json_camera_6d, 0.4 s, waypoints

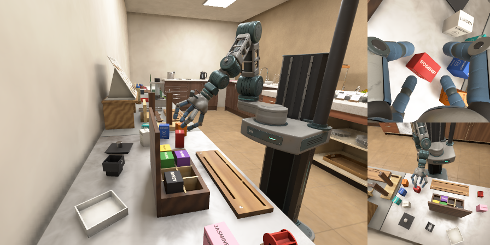R -4 -2 859, -64 75 18, -7 -28 96, 68, tips 0 -44 157, 43 0 157, 0 43 157, -44 0 157. Camera 376, 2 -96 -28
{"arm": {"position": [-0.004, -0.002, 0.859], "rotation": [-0.766, -0.600, -0.233, -0.069, -0.283, 0.957], "gripper": 0.068, "thumb": [0.000, -0.044, 0.157], "index": [0.043, 0.000, 0.157], "middle": [0.000, 0.043, 0.157], "ring": [-0.044, 0.000, 0.157]}}

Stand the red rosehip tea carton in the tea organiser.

{"arm": {"position": [-0.006, -0.002, 0.887], "rotation": [-0.776, -0.593, -0.216, -0.048, -0.286, 0.957], "gripper": 0.068, "thumb": [0.000, -0.044, 0.157], "index": [0.043, 0.000, 0.157], "middle": [0.000, 0.043, 0.157], "ring": [-0.044, 0.000, 0.157]}}
